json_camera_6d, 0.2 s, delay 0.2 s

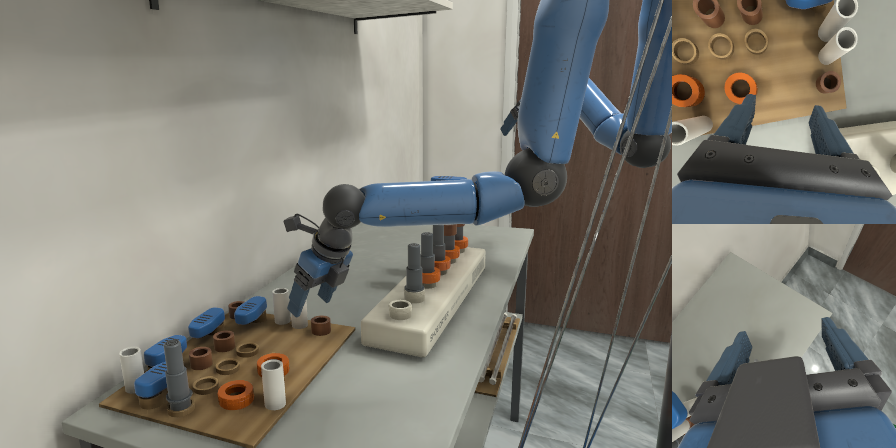R 542 -282 1576, -20 51 83, 94 -13 30, 94. L -49 147 1024, -29 79 54, 68 -23 70, 70. Base. Camera 542, -5 -96 -27
{"right": {"position": [0.542, -0.282, 1.576], "rotation": [-0.264, -0.848, 0.460, 0.944, -0.129, 0.305], "gripper": 0.094}, "left": {"position": [-0.049, 0.147, 1.024], "rotation": [-0.674, -0.567, 0.473, 0.681, -0.229, 0.695], "gripper": 0.070}, "base": [0.000, 0.000, 0.000]}

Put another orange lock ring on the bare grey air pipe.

{"right": {"position": [0.542, -0.282, 1.576], "rotation": [-0.264, -0.848, 0.460, 0.944, -0.129, 0.304], "gripper": 0.094}, "left": {"position": [-0.104, 0.209, 1.003], "rotation": [-0.723, -0.552, 0.415, 0.613, -0.237, 0.753], "gripper": 0.070}, "base": [0.000, 0.000, 0.000]}
